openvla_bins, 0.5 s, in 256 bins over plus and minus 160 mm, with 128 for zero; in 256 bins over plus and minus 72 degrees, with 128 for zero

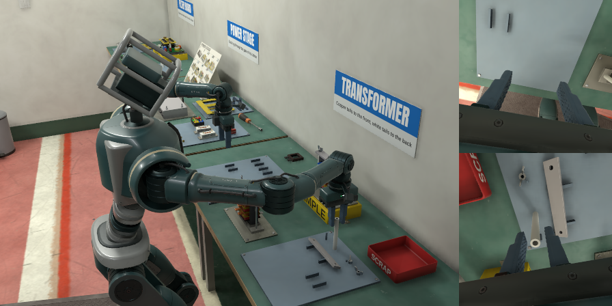R 341 215 1512, 4 90 43, -94 18 -29, 28. L -18 -47 1911, 3 90 43, 34 39 -85, 67. Base. Camera 1776, -4 -90 -43

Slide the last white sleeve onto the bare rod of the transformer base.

128 129 128 128 128 128 0 128 128 128 128 128 128 156 128 128 128
